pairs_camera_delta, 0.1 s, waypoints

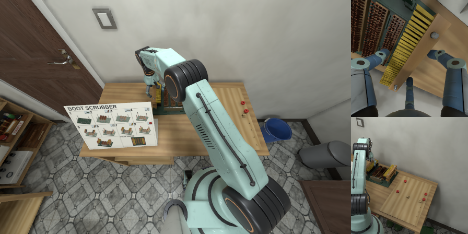R -143 -182 797, 3 46 89, -100 5 0, 89, tips 0 -56 147, 44 26 146, -44 26 147. Base. Head 0 62. Camera 741, 0 -47 -88

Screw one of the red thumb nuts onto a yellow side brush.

position x=+0 y=+0 z=-1 grip=+1 thumb thumb_x=+0 thumb_y=+3 thumb_z=+0 index index_x=+3 index_y=+2 index_z=+0 middle middle_x=-2 middle_y=+1 middle_z=+0 | base forward=+0 left=+0 turn_left=+0.0 | head pan=-0.2 tilt=-0.3
